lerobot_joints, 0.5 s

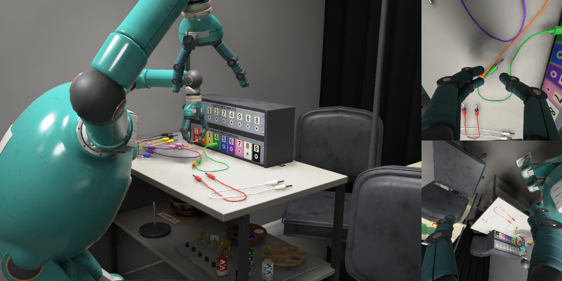R joints 108 128 -29 103 139 -115 -116, 280 -402 392, 25 25 -94, -83 55 -7, 126, tips 0 -75 146, 12 74 147, -12 74 147. L joints 93 94 -55 116 101 -90 -123, 455 324 92, 1 -3 -100, 98 19 1, 26, tips 0 22 145, 12 -21 146, -12 -21 147. Torso joints 367. Base. Camera -17 -1315 490, 30 92 -23, 95 -31 0
{"right_j1.pos": 108.1, "right_j2.pos": 128.3, "right_j3.pos": -28.8, "right_j4.pos": 102.7, "right_j5.pos": 139.0, "right_j6.pos": -115.3, "right_j7.pos": -116.1, "right_grip.pos": 100, "right_thumb_x.pos": 0.0, "right_thumb_y.pos": -74.9, "right_thumb_z.pos": 145.6, "right_index_x.pos": 11.5, "right_index_y.pos": 73.6, "right_index_z.pos": 146.7, "right_middle_x.pos": -11.5, "right_middle_y.pos": 73.6, "right_middle_z.pos": 146.7, "left_j1.pos": 92.6, "left_j2.pos": 94.2, "left_j3.pos": -55.2, "left_j4.pos": 115.6, "left_j5.pos": 101.3, "left_j6.pos": -89.6, "left_j7.pos": -122.7, "left_grip.pos": 21, "left_thumb_x.pos": 0.0, "left_thumb_y.pos": 22.1, "left_thumb_z.pos": 145.1, "left_index_x.pos": 11.5, "left_index_y.pos": -21.1, "left_index_z.pos": 146.3, "left_middle_x.pos": -11.5, "left_middle_y.pos": -21.1, "left_middle_z.pos": 146.7, "t1.pos": 366.7, "forward.pos": 0.0, "left.pos": 0.0, "turn_left.pos": 0.0}

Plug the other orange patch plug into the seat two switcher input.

{"right_j1.pos": 108.0, "right_j2.pos": 128.3, "right_j3.pos": -28.7, "right_j4.pos": 102.7, "right_j5.pos": 139.0, "right_j6.pos": -115.2, "right_j7.pos": -116.0, "right_grip.pos": 100, "right_thumb_x.pos": 0.0, "right_thumb_y.pos": -74.9, "right_thumb_z.pos": 145.6, "right_index_x.pos": 11.5, "right_index_y.pos": 73.6, "right_index_z.pos": 146.8, "right_middle_x.pos": -11.5, "right_middle_y.pos": 73.6, "right_middle_z.pos": 146.8, "left_j1.pos": 93.4, "left_j2.pos": 85.7, "left_j3.pos": -53.6, "left_j4.pos": 123.2, "left_j5.pos": 99.3, "left_j6.pos": -92.2, "left_j7.pos": -140.1, "left_grip.pos": 21, "left_thumb_x.pos": 0.0, "left_thumb_y.pos": 22.2, "left_thumb_z.pos": 145.0, "left_index_x.pos": 11.5, "left_index_y.pos": -20.4, "left_index_z.pos": 146.2, "left_middle_x.pos": -11.5, "left_middle_y.pos": -20.9, "left_middle_z.pos": 146.0, "t1.pos": 366.7, "forward.pos": 0.2, "left.pos": 0.1, "turn_left.pos": 0.0}
